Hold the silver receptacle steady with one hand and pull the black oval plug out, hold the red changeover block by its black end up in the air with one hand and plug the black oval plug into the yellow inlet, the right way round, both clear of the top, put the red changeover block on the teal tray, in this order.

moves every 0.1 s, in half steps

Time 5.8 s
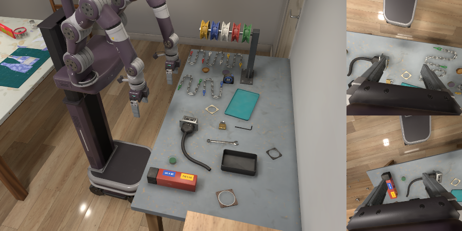C544 R453723498500600500528500596094e423604511 L489740577500600500529500596094e463619592

R498498501 L498498501
B504498500
B515494500
B529488501
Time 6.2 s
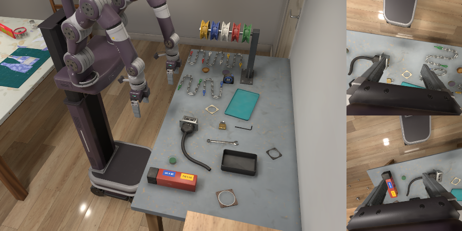C544 R456722496501600499528500596094e425605509 L491739575501600499529500596094e465619590

B541482502
B549479502
B553477501
B552478501
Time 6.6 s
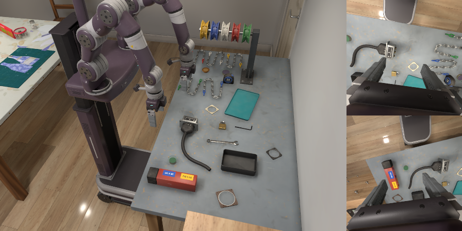C544 R476723480500600500527500596094e442605496 L511740560500600500528500596094e481619576

B545481502
B534486502
B521491501
hold
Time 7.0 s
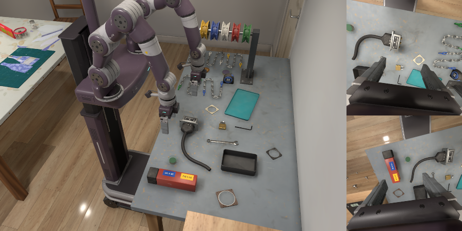C544 R487723472500600500527500596094e454604486 L521740551500600500528500596094e494619567

hold
hold
hold
hold
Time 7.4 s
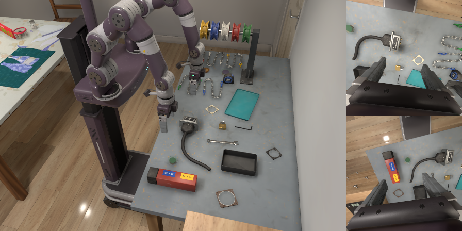C544 R485723473500600500527500596094e455604485 L520740552501600500528500596094e494619566

hold
hold
hold
hold
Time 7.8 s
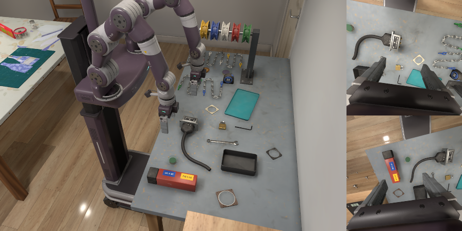C544 R486723472500600500527500596094e455604485 L521740552500600500528500596094e494619566

R498506501e502510499 L498506501e502510499
R500522500e502526499 L500522500e502526499
R500538500e502538499 L500538500e502540499
R499544503e504544498 L499544503e502546499
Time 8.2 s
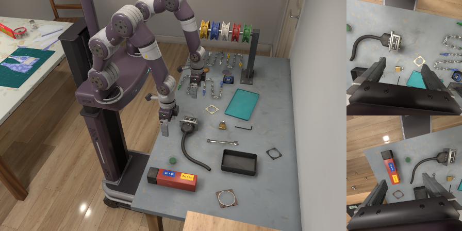C544 R486728472500600500527500596094e455609485 L521745552500600500528500596094e494624566

R497542503e502542499 L499542503e500544500
R498530501e496534502 L498530501e496534502
R498512501e496518502
hold
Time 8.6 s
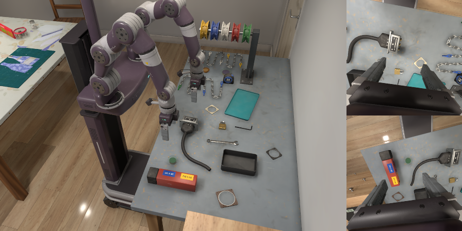C544 R486734472500600500527500596094e455616485 L521751552500600500528500596094e494631566

hold
hold
hold
R503508507497488497500 L494504496500500500474
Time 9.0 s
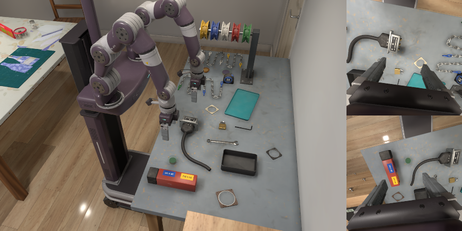C544 R486734472500600500527500596094e455616485 L521751552500600500528500596094e494631566

R511518515494476496500 L487512490500502500500
R520534527490458491500 L482520482500504500500
R530546535488442487500 L479526474500504500500
R538560551491426482500 L475534469500506500500
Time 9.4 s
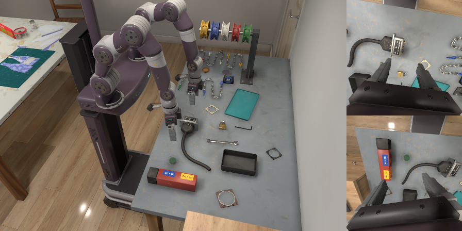C544 R492743478508599494492507599094e461620488 L517756547500600500530500595068e494634562

R543572569495418476500 L473542470500506500500
R541582585504412472500 L476548473
R537584595515412472500 L481550480498504501500
R535586602527418476500 L489552489
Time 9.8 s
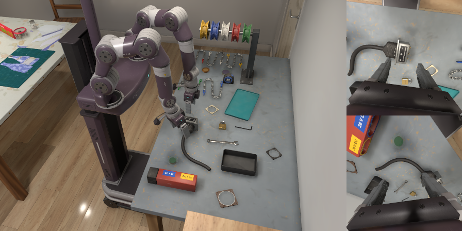C544 R500759494525597505441511580094e470635493 L513766542500600501533500594068e496642555

R529586609537422479500 L496552495
R518576603543434483500 L497548499
R507562590540446488500 L496540500
R498542564532462493500 L496528502499500498500
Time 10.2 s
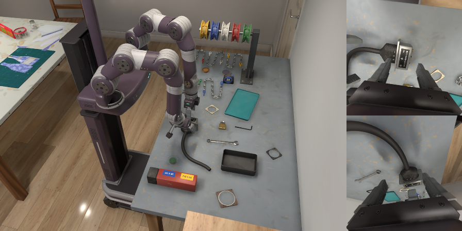C544 R505777517522586546409501541094e486656491 L512777541499600500534500594068e499651552

R495524541522476495500 L496518502
R498510520512488497500 L498510501
hold
R500498500502500499500
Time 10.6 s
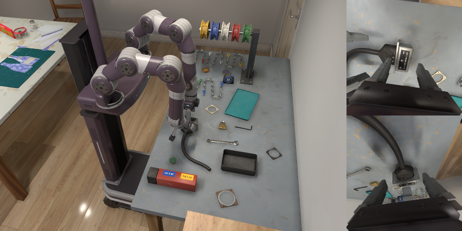C544 R504779520519582554406500533094e489663490 L512779542500600500534500594068e500654551

hold
R498500501
hold
hold
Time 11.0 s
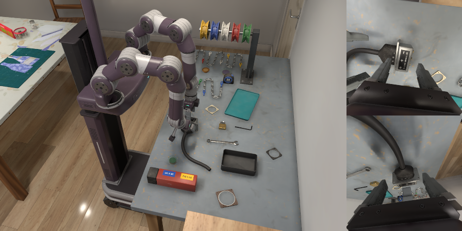C544 R504779520519582554406500534094e489663489 L512779542500600500534500594068e500654551

L496496502
hold
hold
hold
L498502501
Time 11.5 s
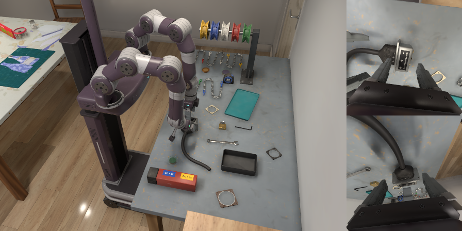C544 R504779520519582554406500534094e489663489 L512779542500600500534500594068e500653551

L500506500
L499508498
L501508497
L501510497
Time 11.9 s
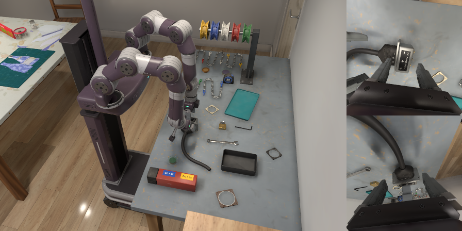C544 R504779520519582554406500534094e489663489 L513781541500600500534500594068e500655551

L499510498
L499510498
L499510498
L499510498
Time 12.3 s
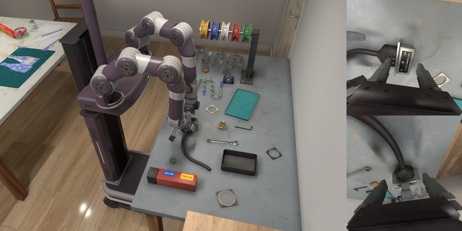C544 R504779520519582554406500534094e489663489 L513784540500600500534500594068e501658550

L498510501
L498508501
L498508501
L498510501
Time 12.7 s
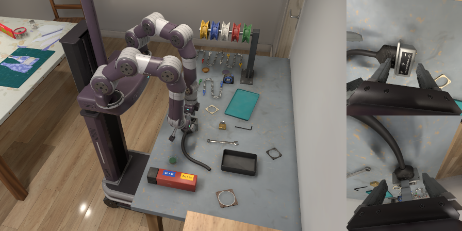C544 R504779520519582554406500534094e489663489 L513786540500600500534500594068e501660549

L498510501
L500508500
L498508501
L498508501
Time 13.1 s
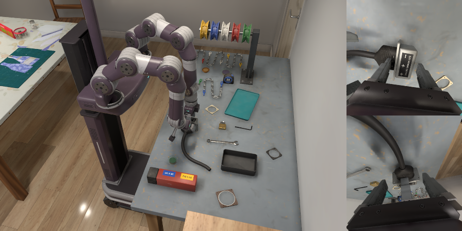C544 R504779520519582554406500534094e489663489 L513788540500600500534500594068e502662549

L498508501
L498508501
L498498501
hold
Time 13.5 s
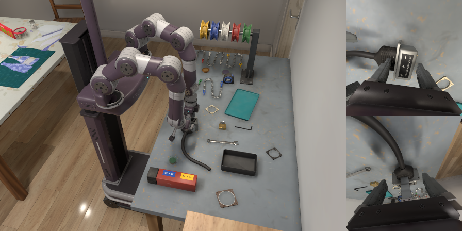C544 R504779520519582554406500534094e489663489 L513789540500600500534500594068e502663549

hold
hold
hold
hold
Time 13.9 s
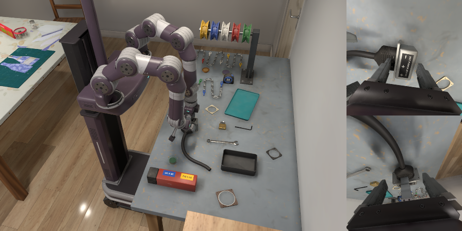C544 R504779520519582554406500534094e489663489 L513789540500600500534500594068e502663549

R503516512 L499496503500500500460
R508534525 L501494502500500500460
R509546533 L500496500500500500460
R511550537 L500496500500500500490
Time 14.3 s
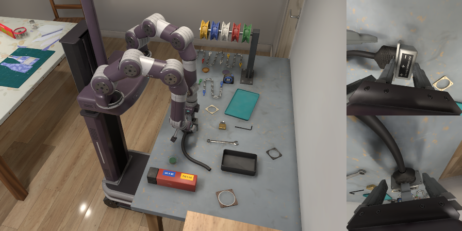C544 R506787526519582554406499533094e490669493 L513788540500600500534500594048e502663549

R509548533 L498496501500500500490
R507540527 L498496501500500500490
R505532522
R505526517
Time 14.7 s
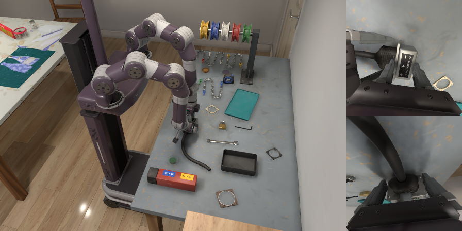C544 R508796531519582554406500533094e492679499 L513788540500600500534500594048e502662549

R502514510
hold
hold
R498498501
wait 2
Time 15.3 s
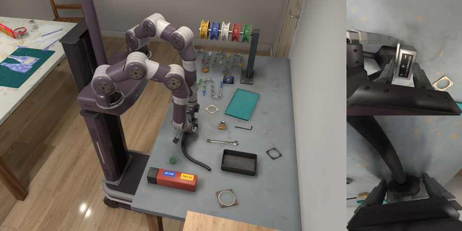C544 R509797532519582554406500534094e492681500 L513788540500600500534500594048e502663549

R496498502 L498494501
hold
hold
hold
R498498501500500500460
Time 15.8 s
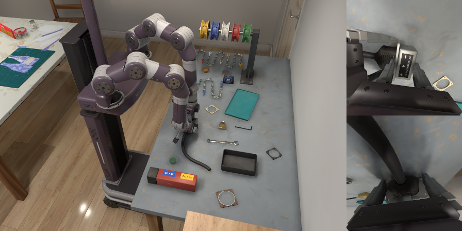C544 R508797532519582554406500534094e492681500 L513788541500600500534500594048e502662549

R498498501500500500460
R498498501500500500460
R498498501500500500490
R498498501500500500490
R498498501500500500490
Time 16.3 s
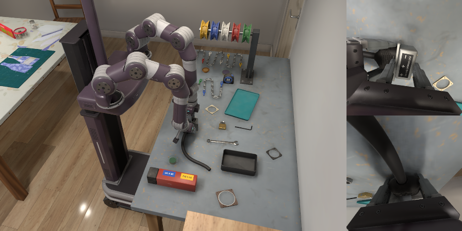C544 R509797532519582554406500534070e492681500 L513788541500600500534500594048e502662549

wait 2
R496498500 L499494503
R495496493 L501494508504500498500
R492494490 L502494514507500497500e497498503
R489494485 L504496520509500496500e497498503
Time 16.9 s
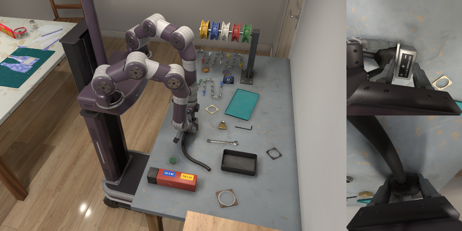C544 R509796532520582554406501534070e492680501 L513788541501600500534499594048e502662549

R487496479 L505498524512500497500
R485494474 L507496527516500498500
R482494473 L506496530
hold
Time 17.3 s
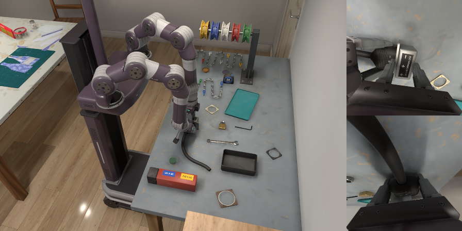C544 R509796532520581555406501534070e492680500 L514788542502600502533498594048e502662550

hold
hold
hold
R489494485498494501500
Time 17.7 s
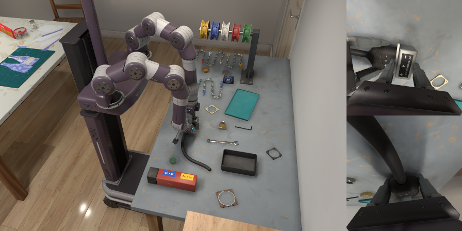C544 R509796531520581555406500534069e492680499 L514788543502600503533497594048e501662550

R491494484498488501500
R492494481499484503500
R490496480499486503500
R485496480498500501500
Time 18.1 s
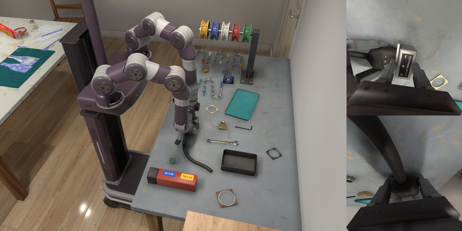C544 R509796530517581556404500528070e493681498 L514788543502600503532497595048e501662550

R479496480498512501500
R478494483499520503500
R484494487498520501500
R490494491498504501500
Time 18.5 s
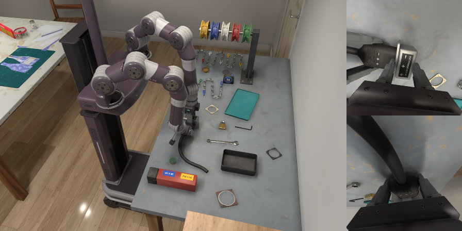C544 R506796528523582552408500540070e491680497 L514788545503600506534493594048e500663551

R502494495500486500500 L499496503504500498500
R505496496500476500500
R505496496500478500500
R499496498500496500500
